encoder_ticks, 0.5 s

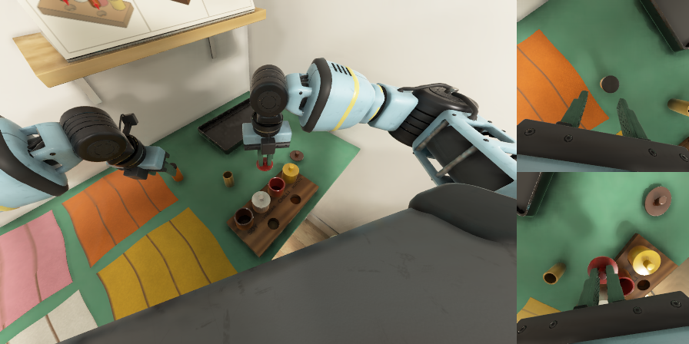R joints 109 35 -79 107 83 -97 83, 488 -143 96, 1 0 -100, -23 -97 0, 13. L joints 117 39 -94 105 73 -72 48, 558 142 81, 29 -12 -95, -37 -93 0, 49. Torso joints 368. Base. Head -19 54. Camera 197 -24 480, 55 -19 -81, -32 -95 0
3290,2450,1148,3262,2988,947,2998,13,3385,2487,978,3244,2883,1224,2593,49,368,0,0,2048,1833,2666

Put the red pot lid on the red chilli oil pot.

3276,2497,1156,3360,2998,939,3049,9,3385,2487,978,3245,2883,1224,2593,49,368,0,0,2048,1833,2666
